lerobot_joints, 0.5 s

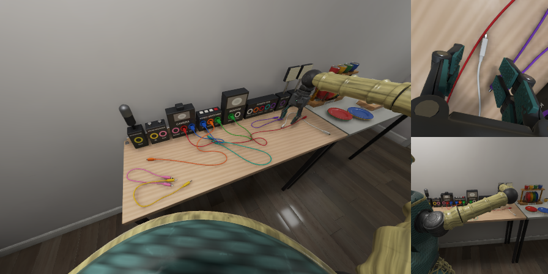R joints 110 51 58 76 -64 -82 -117, 834 -446 896, -13 12 -98, 70 71 0, 56. Torso joints 565. Base. Head 5 46. Camera 131 5 1415, 70 6 -72, 8 -100 0
{"j1.pos": 110.4, "j2.pos": 50.5, "j3.pos": 57.6, "j4.pos": 76.2, "j5.pos": -64.0, "j6.pos": -82.2, "j7.pos": -116.6, "grip.pos": 50, "t1.pos": 564.8, "forward.pos": 0.0, "left.pos": 0.0, "turn_left.pos": 0.0, "pan.pos": 4.5, "tilt.pos": 45.7}

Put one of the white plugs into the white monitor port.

{"j1.pos": 110.1, "j2.pos": 50.5, "j3.pos": 57.5, "j4.pos": 76.0, "j5.pos": -63.9, "j6.pos": -82.0, "j7.pos": -117.2, "grip.pos": 50, "t1.pos": 564.8, "forward.pos": 0.1, "left.pos": 0.0, "turn_left.pos": 0.0, "pan.pos": 4.5, "tilt.pos": 45.7}
